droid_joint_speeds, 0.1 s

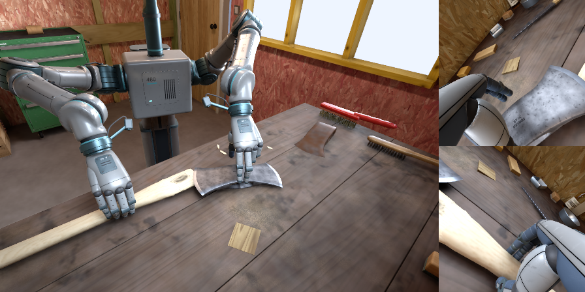R joints 120 49 63 90 -69 -61 42, 644 -191 992, 0 0 -100, 96 27 0, 37, tips 15 21 122, 21 74 123, 4 73 123, -12 71 120, -28 71 108. L joints 143 21 34 90 -47 -46 50, 635 105 1022, -2 -1 -100, -99 15 1, 93, tips 15 7 123, 24 -101 120, 6 -102 123, -9 -31 78, -18 -32 70. Torso joints 745. Camera 1084 -144 1437, -76 33 -57, 37 93 4

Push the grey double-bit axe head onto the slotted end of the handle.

[0.00, 0.00, 0.00, 0.00, 0.00, 0.00, 0.01, 0.76, 0.000, 0.000, 0.000, 0.000, 0.000, 0.000, 0.000, 0.000, 0.000, 0.000, 0.000, 0.000, 0.000, 0.000, 0.000, -0.04, -0.07, -0.10, 0.07, -0.11, 0.17, 0.09, 0.03, 0.000, 0.000, 0.000, 0.000, 0.000, 0.000, 0.000, 0.000, 0.000, 0.000, 0.000, 0.000, 0.000, 0.000, 0.000, 0.000]
